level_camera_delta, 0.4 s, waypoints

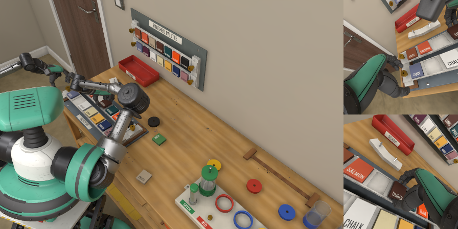R -343 983 1003, 2 100 -1, 74 -1 68, 46, tips 15 17 124, 24 77 125, 7 77 125, -10 43 56, -22 42 51. L -565 928 1075, 0 100 -1, -56 -1 -83, 58, tips 15 -10 125, 24 -84 126, 6 -83 125, -10 -40 66, -22 -39 59. Base. Camera 1042, -1 73 68, 100 1 0

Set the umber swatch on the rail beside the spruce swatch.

R500506500500500500485t501506500i500497500m500497500r500500500l500500500 L500500500t500500500i500500500m500499500r500500500l500500500 B500500500
